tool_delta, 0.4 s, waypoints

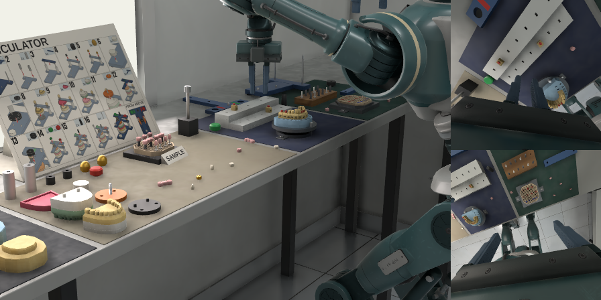R 379 262 1990, 0 100 0, 71 0 70, 110. L 86 455 1869, 1 100 -1, 99 -1 -16, 21. Base. Camera 553, 0 31 95, 100 0 0

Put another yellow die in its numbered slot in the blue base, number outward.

R500500500 L515445502501501550500
